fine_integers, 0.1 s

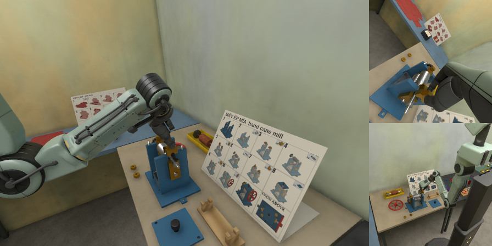R 514 39 231, 34 -4 -94, 12 99 0, 1, tips 19 41 148, 22 70 150, 8 54 76, -13 52 67. Base. Camera 261 -510 553, 47 79 -38, 83 -54 -10
51421,3911,23108,1687,27913,-314,115,1899,4147,14832,2150,6950,14982,845,5393,7570,-1332,5190,6747,0,0,0

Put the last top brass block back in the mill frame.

51463,3815,23104,1690,27830,-278,0,2038,5410,14475,2341,5686,14527,838,5403,7613,-1331,5199,6750,-11,-1,0
